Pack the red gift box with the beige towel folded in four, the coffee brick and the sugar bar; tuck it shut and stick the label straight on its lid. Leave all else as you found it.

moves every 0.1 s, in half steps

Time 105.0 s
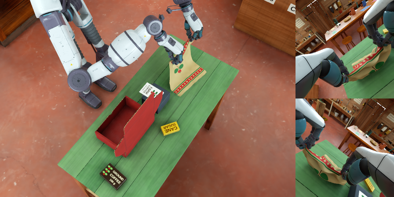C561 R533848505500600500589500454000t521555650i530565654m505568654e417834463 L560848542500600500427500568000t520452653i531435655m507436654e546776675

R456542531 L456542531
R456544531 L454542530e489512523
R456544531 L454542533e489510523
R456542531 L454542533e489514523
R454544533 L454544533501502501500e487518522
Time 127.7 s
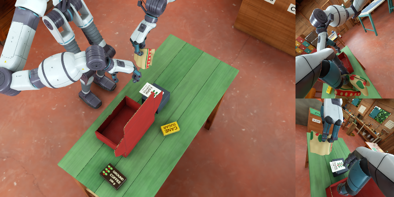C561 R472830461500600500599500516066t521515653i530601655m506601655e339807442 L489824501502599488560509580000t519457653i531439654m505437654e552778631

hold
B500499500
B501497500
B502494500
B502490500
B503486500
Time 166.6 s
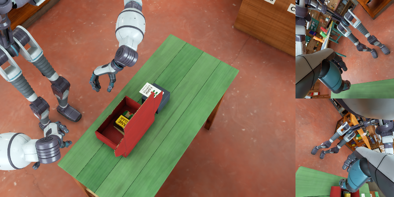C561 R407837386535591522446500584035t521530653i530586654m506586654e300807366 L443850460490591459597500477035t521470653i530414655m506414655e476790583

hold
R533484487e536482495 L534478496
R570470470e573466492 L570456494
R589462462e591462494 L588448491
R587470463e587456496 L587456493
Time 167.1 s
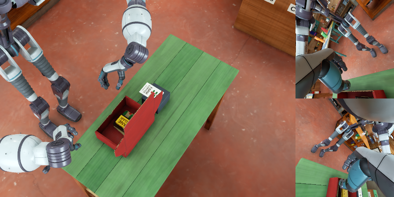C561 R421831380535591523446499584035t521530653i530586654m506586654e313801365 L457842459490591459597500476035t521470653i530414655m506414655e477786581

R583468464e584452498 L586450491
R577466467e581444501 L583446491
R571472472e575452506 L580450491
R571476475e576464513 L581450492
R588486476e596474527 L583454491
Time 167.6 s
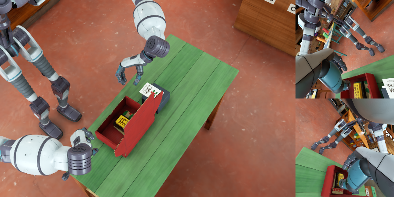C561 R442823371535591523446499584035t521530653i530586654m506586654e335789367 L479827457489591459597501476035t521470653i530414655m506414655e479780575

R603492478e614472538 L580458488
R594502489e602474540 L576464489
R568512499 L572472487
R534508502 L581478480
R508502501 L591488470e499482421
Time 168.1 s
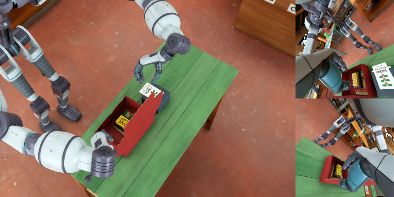C561 R460824370535591523446500584035t521530653i530586654m506586654e358784376 L502819453489590459597501476035t521470653i530414655m506414655e480775563

L592506462e497484406
L582520460e492492403
L550524475e493500437
R503498500
hold
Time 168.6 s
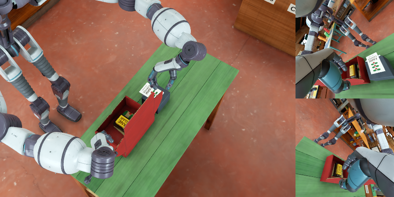C561 R461824369536591522446500584035t521530653i530586654m506586654e358783375 L516822446489590459597501476035t521470653i530414655m506414655e479773544

hold
hold
hold
R502504496 L502504496
R502504496 L503504495
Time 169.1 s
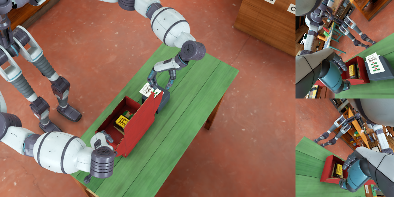C561 R460824369536591522446500584035t521530653i530586654m506586654e358784376 L515822446490591459597500476035t521470653i530414655m506414655e479773545

hold
hold
hold
R504512502 L499512496
R511526504 L498526489
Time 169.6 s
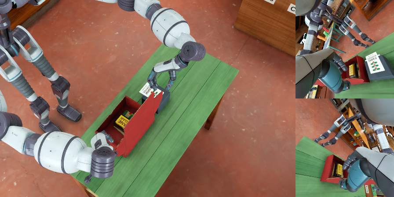C561 R461826369536591522446500584035t521530653i530586654m506586654e358784376 L515824445490591459597500476035t521470653i530414655m506414655e479773544

R515534508 L498534486
R515532508 L498532486
R512532508 L497530487
R509528508 L497528487
R507518505500500500500 L498518491
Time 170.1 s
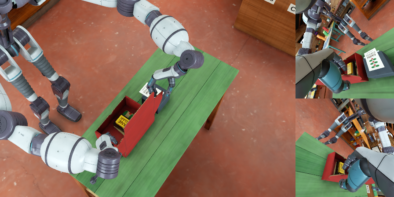C561 R464834371535591522446500584035t521530653i530586654m506586654e362788379 L514832441490591459597500476035t521470653i530414655m506414655e478778539

hold
hold
hold
hold
hold
R499498501 L500500503
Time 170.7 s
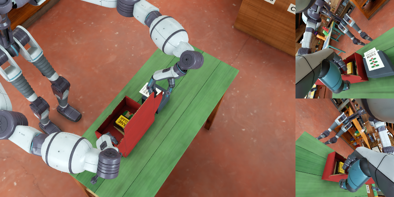C561 R464834371536591522446500584035t521530653i530586654m506586654e362788379 L514833441490591459597500477035t521470653i530414655m506414655e477778539

R500498503 L500498503
R500498503 L500498503
hold
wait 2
Rt500502500i500498500m500497500 Lt500497500i500503500m500503500
Rt500504500i500495500m500495500 Lt500494500i500505500m500505500
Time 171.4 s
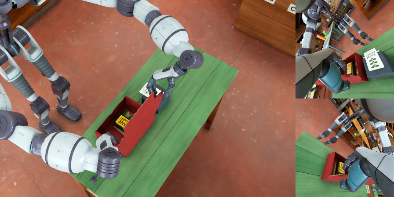C561 R464834371536591522446500584035t521531653i530585654m506585654e362788379 L514832441490591459597500477034t521469653i530415655m506415655e478778540

Li500505500m500505500
Rt500504500i500495500m500495500 Lt500495500i500505500m500505500
Rt500503500i500495500m500495500 Lt500496500i500505500m500505500
Rt500503500i500495500m500495500 Lt500496500i500505500m500505500
Rt500503500i500495500m500495500 Lt500496500i500505500m500505500
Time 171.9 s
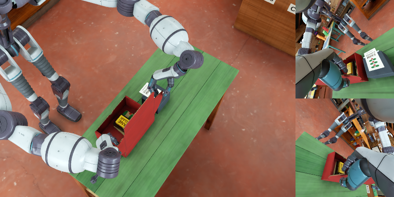C561 R464834372536591522446500584021t522536653i530577655m506577654e362788379 L514832441490591459597500477018t522461653i530423655m506423655e478778540

Rt500503500i500495500m500495500 Lt500496500i500505500m500506500
Rt500504500i500495500m500495500 Lt500496500i500505500m500506500
Rt500504500i500495500m500495500 Lt500496500i500506500m500506500
Rt500504500i500495500m500495500 Lt500495500i500506500m500501499
Rt500504500i500495500m500495500 Lt499500500i500506500
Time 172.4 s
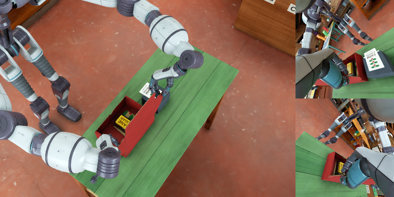C561 R464834371536591522446500584009t522541653i530570655m506570655e362788379 L514832441490591459597500476006t522457654i530431655m506429656e478778540

Rt500499500i500494500m500499500 Lt500496499i500502499m500504499
Rt500509497i500495498m500497498 Lt501485495i499508496m500509497
Rt502521493i499489494m501494496 Lt503473490i499514493m501512496
Rt503531488i499484491m501490495 Lt504470487i499516492m501513494
Rt503527489m501489495 Lm501514494
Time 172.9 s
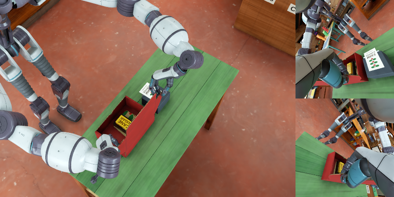C561 R464834372536591523446500584000t522546652i529563652m506569654e362788379 L514832441490591459597500476000t522453653i529437653m506430655e478778540

Ri500485493 Li500516493
Rt503525490m500489495 Lm501513494
Lt503472488
hold
R499500501500506500500 L497500503500494500500
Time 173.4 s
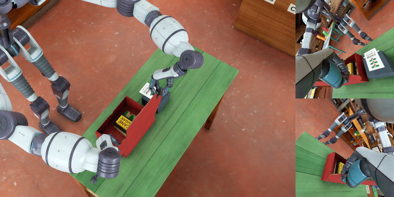C561 R464834372535591523446500584000t522547652i529563653m505568654e362788379 L514832441490591459597500476000t522453653i533438653m506431655e477778540

R491500508500522500500e456512477 L490500506500478500500e508500552
R485498516500534500500e430522466 L481500509500466500500e511504579
R482498519501538499500e423528467 L475500511499462499500e512510586
R483498520501538499500 L474500510499462499500e507512584
R486498520501538499500 L474502507499462501500e502508578
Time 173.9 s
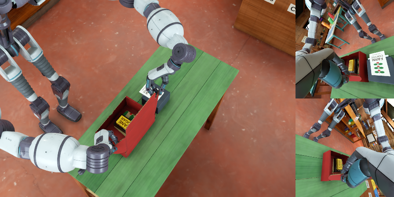C561 R462834375540591512471501596000t521546652i529563652m505569654e347793372 L510832443502591458600499504000t522453653i533438653m506431655e480780557

R487500522501538499500 L473502503499462501500e500506572
R488500526501538499500 L470500500499462501500e499504565
R490500528503538497500 L469502498499462501500t504472488e498502561
R496498525503538497500 L472500495497462500500e497500554
R500498524501538499500 L475500493497462500500e496498546
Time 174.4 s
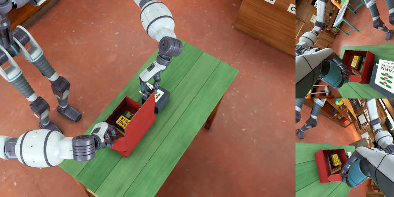C561 R459834381542591497506500600000t522546652i529563652m505568654e331797368 L504832443517591462592499538000t523453653i534438653m506432655e479780574

R501498523501538499500 L478500490499462501500e496494541
R501500523501538499500 L477502489497464503500e498490531
R504502523501536499500 L475502487497464500500i495516492
R507500523500536497500 L478504484497464500500
R507502526500538497500 L478506484497464500500
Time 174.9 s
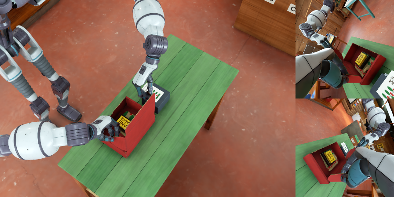C561 R460834387538591483540501592000t522546652i529563653m505567654e323798366 L498832441529591469574500568000t520453652i526437653m506433654e479777581

R507504526499536496500 L478504484497464497500t507471488i502515493m501510495
R507506526498536491500 L478506484495464494500
R501510526496532490500 L475510487491468492500e499482514
R491514526494522487500 L470516500488476489500
R480520526490514482500e456512496 L470520511487486485500
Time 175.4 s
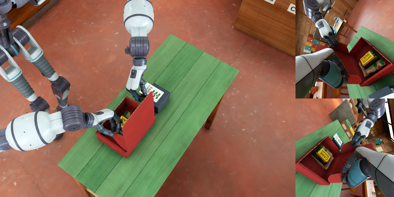C561 R460836393537588469566499575000t522547652i529563653m505566654e317799365 L493834438542587475550501587000t520453652i527437653m507434654e479772585

R472524525488506481500 L466526519485496484500m500508496
R467528523487500479500 L466530522486500481500
R469532522486498478500 L469532522484502479500
R469536519486498478500 L469538522484502479500
R472538519487500479500 L470540521484502479500
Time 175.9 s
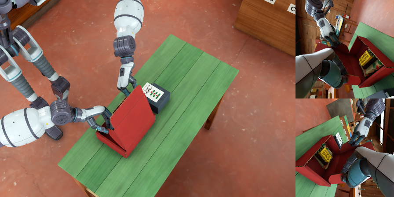C561 R453842399552575458567495574000t522547652i529563653m505566653e302806366 L484840444556575465548505587000t520453652i526436653m506434654e475782597

R475540517486500478500 L472542519484502479500t508471488i502517492
R476542516486498478500 L473544518484502479500
R477544513484498479500t501524490 L475546517486500478500
R479544513484500479500 L476548516486500478500
R481546512484500479500 L479550516486502478500
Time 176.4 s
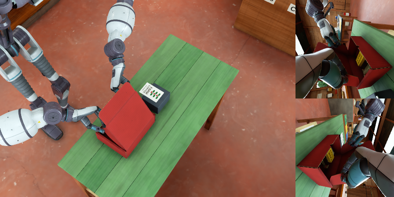C561 R446852404565557450565492576000t522547652i529563653m505566653e289819372 L478850448569557455550508586000t519453652i525436653m506435653e467801607

R481546509484498479500 L482550516486504478500
R484540506485498484500 L487544512488504481500
R491524502 L493528507
R499508499497500497500 Li503518491m500506497
R501500499
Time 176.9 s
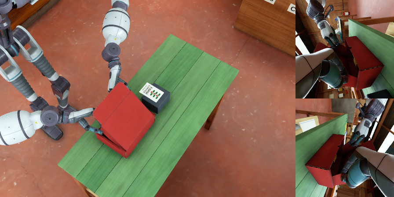C561 R444859405572543446563492577000t522547652i529563653m505566653e281829379 L476856450574543449553509584000t520453652i529436653m506434653e459813612

hold
Li493514493
hold
R500500500
Lt509471487i496516492
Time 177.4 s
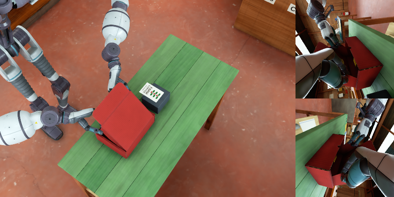C561 R444859405572543446563492577000t522547652i529564653m505565653e281830380 L475857450574544449553509584000t519453652i531437653m506434653e459813612

hold
Rt500522492i500485493m501493497 Lt510474490i499515493m500506498
Rt500510497i500493497m501497499 Lt505488496i503508497m500503499
Rt500499500i499500500m499500500 Lt501500500i504500500m500499500
Ri499501500m500501500 Lt501500500i502499500
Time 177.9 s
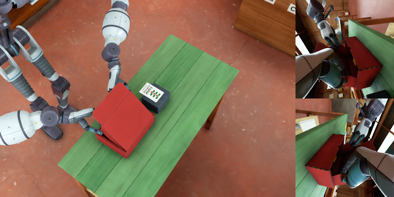C561 R444859405572543446563492577000t522545652i529564653m505566653e281830380 L475857450574544449553509584000t518454652i528436653m506434654e459813612

Ri500501500 Lt501500500i501499500m500499500
Rt500501500i500501500m500501500 Lt501500500i501499500m500499500
Rt500500499i500502500m500502500 Lt501501500i501498500m500498500
Rt500495499i500507500m500507500 Lt502505500i501493501m500493500
Rt500490500i500513501m500512501 Lt503509500i500488501m500489500
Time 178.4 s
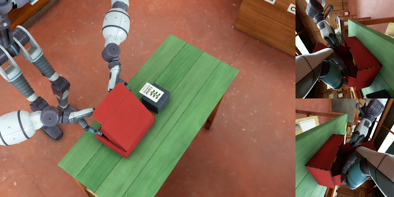C561 R444859405572544446563492577006t521542652i529567653m505569653e281829379 L476857450574544449553509585005t518458653i530433653m506430654e459813612

Rt500485500i500516501m500515501 Lt503513500i500485501m500487501
Rt501486501i500514501m500513501 Lt502512500i500486501m500488501
Rt500494501 Lt501511501i500487501m500488501
Rt500501501i501504501 Lt500510500i500488500m500489500
Lt500510500i500488500m500489500
